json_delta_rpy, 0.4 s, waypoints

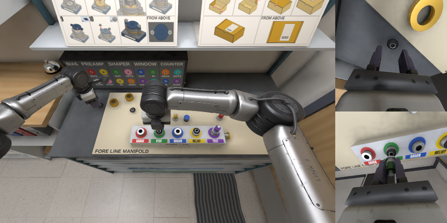R 456 38 134, 0 0 -100, 0 -100 0, 21. L 630 378 45, 0 0 -100, -87 -50 0, 43. Base. Head 0 59. Camera 228 0 606, 52 0 -85, 0 -100 0

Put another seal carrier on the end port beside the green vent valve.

{"right": {"position": {"x": 0.3, "y": -0.6, "z": -18.5}, "rotation": {"roll": 0.0, "pitch": -0.1, "yaw": 0.0}, "grip": 0.00}, "left": {"position": {"x": -1.2, "y": -3.0, "z": -20.9}}, "base": {"forward": 0.0, "left": 0.2, "turn_left": 0.0}, "head": {"pan": -0.1, "tilt": 0.0}}
